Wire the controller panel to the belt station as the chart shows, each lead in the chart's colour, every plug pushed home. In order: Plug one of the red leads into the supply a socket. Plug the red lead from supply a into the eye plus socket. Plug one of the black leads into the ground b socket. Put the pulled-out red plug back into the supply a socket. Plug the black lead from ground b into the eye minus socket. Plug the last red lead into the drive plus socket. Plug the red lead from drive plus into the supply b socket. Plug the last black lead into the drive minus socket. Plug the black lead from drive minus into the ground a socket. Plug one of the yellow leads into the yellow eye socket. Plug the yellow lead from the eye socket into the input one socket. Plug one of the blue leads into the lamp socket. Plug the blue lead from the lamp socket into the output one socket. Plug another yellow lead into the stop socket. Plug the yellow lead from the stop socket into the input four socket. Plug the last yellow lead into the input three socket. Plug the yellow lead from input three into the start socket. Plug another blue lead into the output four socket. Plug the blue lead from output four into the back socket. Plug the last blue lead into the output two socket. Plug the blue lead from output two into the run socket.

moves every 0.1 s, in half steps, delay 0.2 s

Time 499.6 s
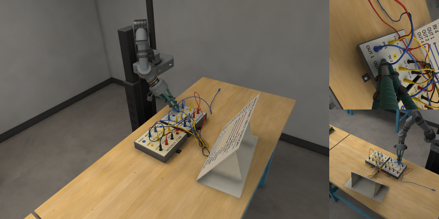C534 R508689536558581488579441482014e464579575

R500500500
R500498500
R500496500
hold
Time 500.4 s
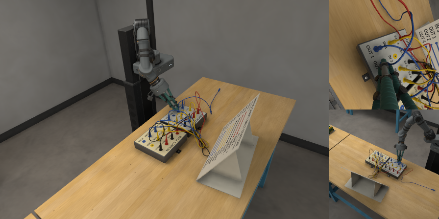C534 R509689536556582488580443482014e465579576

hold
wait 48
R500496500498500499510
hold
hold
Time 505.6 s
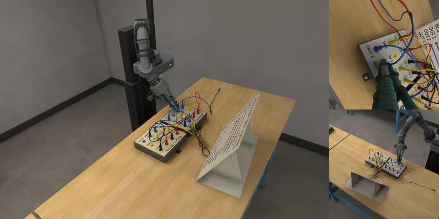C534 R509689536556582488580443482014e465579576

hold
R499500502
R496492502
R492482502
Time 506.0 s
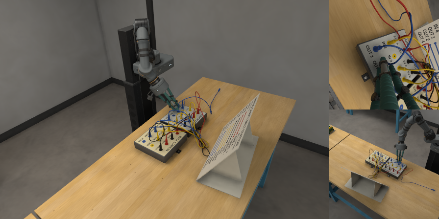C534 R508689536556582488580443482024e465578577

R489468502
R485454505502502501500
R485446509506506502500
R487442516509510504500
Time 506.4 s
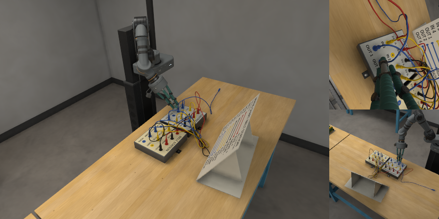C534 R507683537556582488580443482024e464576580

R494440524516516505500
R500438533522522507500
R505440539524526506500
R512446541526528507500
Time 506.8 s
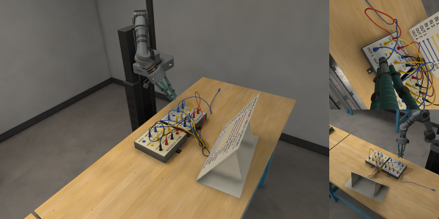C534 R504669542551585490579449466024e464569595

R525462545527528506500
R543478552527526506500
R557488559526528505500
R564494563526528505500
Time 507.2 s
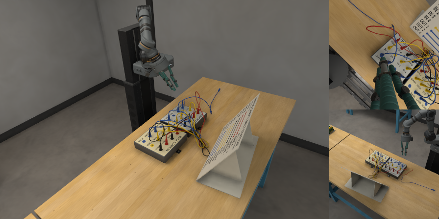C534 R509660552546589496571461441024e469566606

R564496566525528502500
R566496564525530502500
R567496565522530503500
R571498567522530503500
